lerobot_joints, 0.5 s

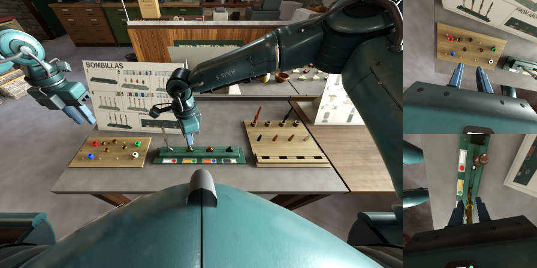R joints 109 2 -115 92 -71 67 150, 406 48 113, 0 0 -100, 93 38 0, 28. L joints 107 73 -101 105 -84 94 -148, 421 377 190, 0 1 -100, 0 -100 -1, 30. Torso joints 369. Base. Head 0 50. Camera 106 0 493, 64 0 -77, 0 -100 0
{"right_j1.pos": 108.5, "right_j2.pos": 2.4, "right_j3.pos": -114.9, "right_j4.pos": 92.2, "right_j5.pos": -70.7, "right_j6.pos": 66.6, "right_j7.pos": 149.6, "right_grip.pos": 25, "left_j1.pos": 107.2, "left_j2.pos": 72.7, "left_j3.pos": -100.6, "left_j4.pos": 105.2, "left_j5.pos": -83.9, "left_j6.pos": 94.4, "left_j7.pos": -147.7, "left_grip.pos": 27, "t1.pos": 369.0, "forward.pos": 0.0, "left.pos": 0.0, "turn_left.pos": 0.0, "pan.pos": 0.1, "tilt.pos": 49.9}

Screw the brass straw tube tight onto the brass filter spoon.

{"right_j1.pos": 105.0, "right_j2.pos": 3.9, "right_j3.pos": -110.8, "right_j4.pos": 92.3, "right_j5.pos": -75.0, "right_j6.pos": 70.5, "right_j7.pos": 89.6, "right_grip.pos": 25, "left_j1.pos": 107.3, "left_j2.pos": 72.7, "left_j3.pos": -100.6, "left_j4.pos": 105.2, "left_j5.pos": -83.8, "left_j6.pos": 94.6, "left_j7.pos": -147.7, "left_grip.pos": 27, "t1.pos": 367.7, "forward.pos": -0.3, "left.pos": -0.2, "turn_left.pos": 0.0, "pan.pos": 0.1, "tilt.pos": 49.9}
